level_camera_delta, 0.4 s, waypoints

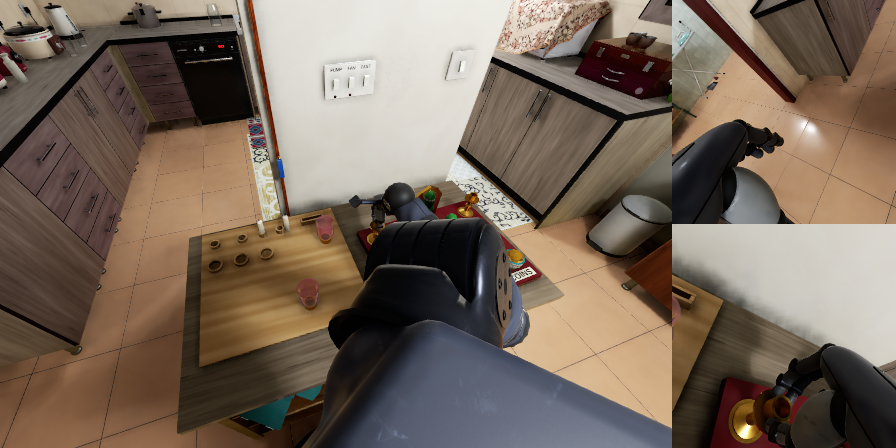R 133 619 584, 1 100 0, -2 0 100, 18, tips 15 29 124, 24 62 125, 6 62 125, -10 43 56, -22 42 51. L -469 430 -211, 0 100 0, 96 0 -29, 96, tips 15 12 123, 21 -106 124, 4 -106 125, -13 -107 122, -28 -104 102. Base. Head -61 47. Camera 727, 0 73 68, 100 0 0

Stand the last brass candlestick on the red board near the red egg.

R501501500500500500510t500494500i500504500m500505500r500500500l500500500 L500500500 B500500500
